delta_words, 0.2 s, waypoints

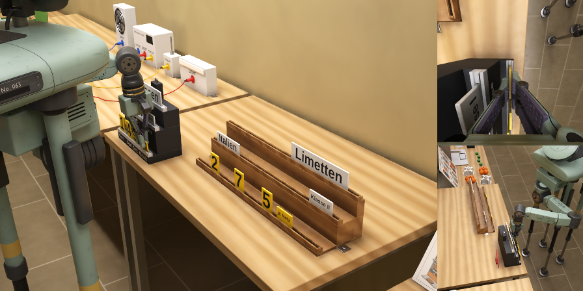R -251 656 1451, 6 100 3, -85 7 -52, 3. Base. Camera 1523, -2 43 90, 100 4 0

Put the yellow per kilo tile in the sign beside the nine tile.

R down 2 tipaway 0 close 3 B499500500
